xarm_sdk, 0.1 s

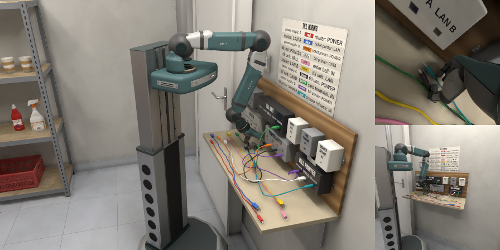R 332 223 876, 2 -2 -100, 77 64 0, 13, tips 18 27 106, 17 66 108, 6 43 75. Base. Camera 885 -1097 1664, -54 73 -41, 81 58 -3
arm.set_servo_cartesian([331.7, 222.9, 876.3, 180.0, 1.8, 129.6])
arm.set_gripper_position(115)
arm.move_thumb(17.7, 26.8, 106.3)
arm.move_index(17.3, 66.3, 107.7)
arm.move_middle(6.4, 43.3, 74.6)
base.move(0.0, 0.0, 0.0)

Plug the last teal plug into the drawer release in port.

arm.set_servo_cartesian([334.2, 224.8, 875.2, 179.8, 1.9, 129.5])
arm.set_gripper_position(99)
arm.move_thumb(17.2, 29.2, 105.2)
arm.move_index(17.8, 63.9, 106.7)
arm.move_middle(6.5, 43.3, 74.1)
